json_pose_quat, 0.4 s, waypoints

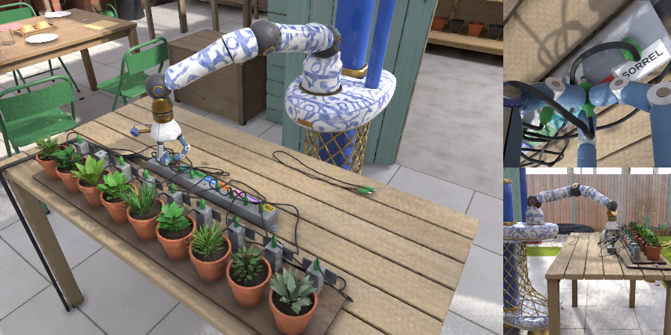R 638 -213 57, 1 0 -100, -95 -32 -1, 11, tips 0 -10 132, 10 5 133, -16 9 132. Base. Camera 1261 596 736, -64 -50 -58, -60 80 -1
{"arm": {"position": [0.638, -0.213, 0.057], "rotation": [0.005, -0.813, 0.583, -0.004], "gripper": 0.011, "thumb": [0.000, -0.010, 0.132], "index": [0.010, 0.005, 0.133], "middle": [-0.016, 0.009, 0.132]}, "base": [0.000, 0.000, 0.000]}

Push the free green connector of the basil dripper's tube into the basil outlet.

{"arm": {"position": [0.633, -0.212, 0.060], "gripper": 0.019, "thumb": [0.000, -0.019, 0.132], "index": [0.015, 0.008, 0.133], "middle": [-0.015, 0.009, 0.133]}}
